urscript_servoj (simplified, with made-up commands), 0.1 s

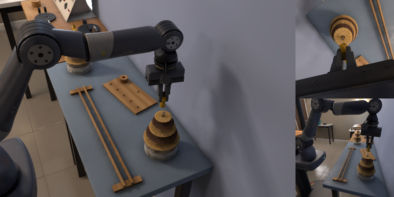R joints 6 43 47 0 90 -84, 622 -63 1116, 0 0 -100, -98 22 0, 10. Torso joints 527. Base. Camera 239 -704 1745, 35 68 -65, 90 -43 3
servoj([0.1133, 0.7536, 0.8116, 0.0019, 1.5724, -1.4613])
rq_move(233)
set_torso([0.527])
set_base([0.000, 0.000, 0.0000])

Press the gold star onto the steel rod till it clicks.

servoj([0.1173, 0.7536, 0.8144, -0.0025, 1.5676, -1.4640])
rq_move(254)
set_base([0.000, 0.000, 0.0003])
